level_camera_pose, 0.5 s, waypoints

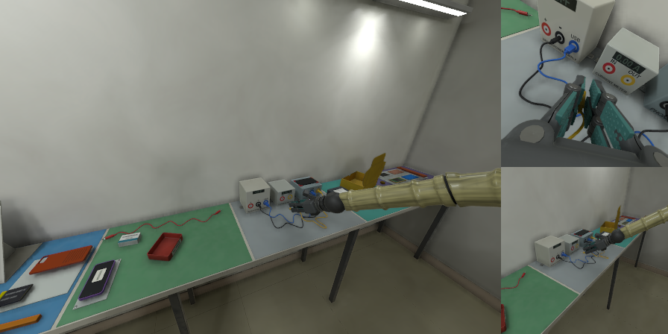R 233 550 729, -54 56 63, 75 -3 66, 11. Camera 638, 0 40 92, 100 0 0
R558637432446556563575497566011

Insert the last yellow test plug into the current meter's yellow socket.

R571640444468544584593499536000
